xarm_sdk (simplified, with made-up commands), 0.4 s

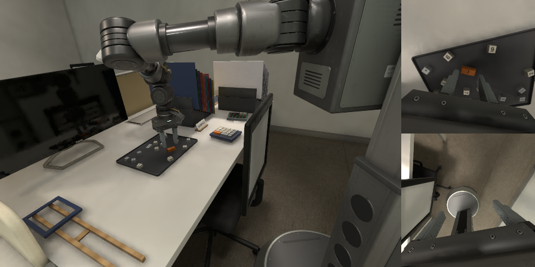R 351 -163 1034, 0 0 -100, 0 -100 0, 110. L 314 586 792, 0 0 -100, -52 85 0, 43. Camera -436 486 1184, 90 -4 -43, -7 -100 -6
right.set_servo_cartesian([351.2, -163.0, 1033.8, 180.0, 0.0, 0.0])
right.set_gripper_position(850)
left.set_servo_cartesian([314.0, 586.1, 791.6, 179.9, 0.0, -148.7])
left.set_gripper_position(332)

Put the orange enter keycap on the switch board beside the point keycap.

right.set_servo_cartesian([351.0, -163.0, 1033.8, 180.0, 0.0, 0.0])
left.set_servo_cartesian([314.1, 585.6, 785.4, 179.8, 0.3, -148.6])
